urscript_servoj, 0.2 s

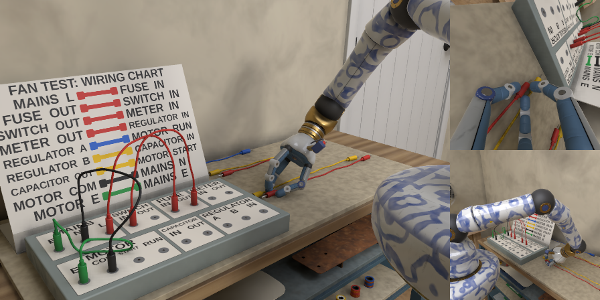R joints 34 72 17 78 31 60 -78, 545 -22 31, -1 76 -65, 87 33 37, 19, tips 0 -17 146, 16 9 147, -15 9 146. Torso joints 592. Base. Camera -110 663 461, 73 -60 -34, -63 -77 0
servoj([0.5974, 1.2539, 0.2928, 1.3543, 0.5485, 1.0507, -1.3690])
rq_move(220)
set_thumb([0.000, -0.017, 0.146])
set_index([0.016, 0.009, 0.147])
set_middle([-0.015, 0.009, 0.146])
set_torso([0.592])
set_base([0.000, 0.000, 0.0000])

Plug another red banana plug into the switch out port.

servoj([0.5896, 1.2700, 0.2906, 1.3442, 0.5518, 1.0404, -1.3715])
rq_move(231)
set_thumb([0.000, -0.014, 0.145])
set_index([0.012, 0.007, 0.145])
set_middle([-0.012, 0.007, 0.145])
set_base([0.000, 0.000, -0.0001])
